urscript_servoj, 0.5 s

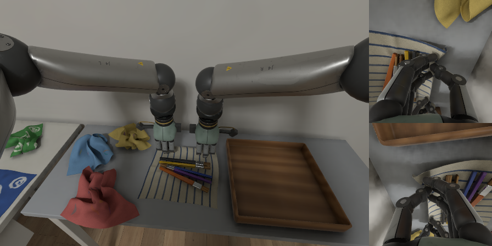R joints 112 7 -120 86 -63 17 -11, 583 -30 37, 10 -1 -100, -100 1 -10, 0, tips 0 -6 144, 23 -7 143, 0 11 148, -23 0 144. L joints 109 20 -118 91 -67 12 -20, 589 112 34, 10 1 -99, 99 -1 10, 0, tips 0 7 144, 23 5 143, 0 -9 148, -23 0 145. Torso joints 616. Base. Camera 140 8 551, 75 7 -66, 9 -100 0
servoj([1.9486, 0.1267, -2.1030, 1.5034, -1.1042, 0.3040, -0.1891]) # right
rq_move(255) # right
set_thumb([0.000, -0.006, 0.144]) # right
set_index([0.023, -0.007, 0.143]) # right
set_middle([0.000, 0.011, 0.148]) # right
set_ring([-0.023, 0.000, 0.144]) # right
servoj([1.9105, 0.3489, -2.0530, 1.5928, -1.1761, 0.2082, -0.3484]) # left
rq_move(255) # left
set_thumb([0.000, 0.007, 0.144]) # left
set_index([0.023, 0.005, 0.143]) # left
set_middle([0.000, -0.009, 0.148]) # left
set_ring([-0.023, 0.000, 0.145]) # left
set_torso([0.616])
set_base([0.000, 0.000, 0.0000])

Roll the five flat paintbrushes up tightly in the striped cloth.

servoj([1.9013, 0.0624, -2.1476, 1.3047, -1.1194, 0.4502, -0.3151]) # right
set_thumb([0.000, 0.009, 0.136]) # right
set_index([0.023, -0.007, 0.142]) # right
set_middle([0.000, -0.002, 0.143]) # right
set_ring([-0.023, -0.004, 0.143]) # right
servoj([1.8696, 0.2710, -2.0856, 1.3844, -1.1999, 0.3478, -0.4772]) # left
set_thumb([0.000, -0.005, 0.137]) # left
set_middle([0.000, 0.002, 0.143]) # left
set_ring([-0.023, 0.004, 0.143]) # left
set_base([0.000, 0.000, 0.0002])
